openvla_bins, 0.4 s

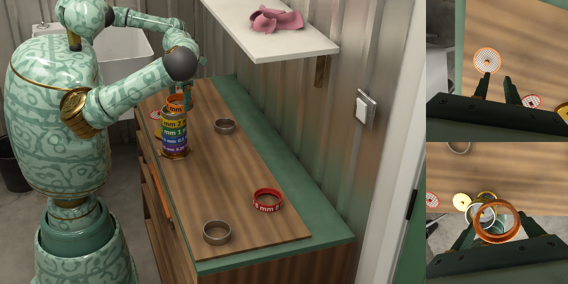R -110 -135 1744, 1 85 53, 53 45 -72, 88. L -153 -283 2231, -1 84 54, 29 52 -80, 31. Base. Camera 1076, 0 -84 -55

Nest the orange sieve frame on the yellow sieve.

111 122 154 128 129 128 180 127 127 152 128 127 129 71 128 128 128
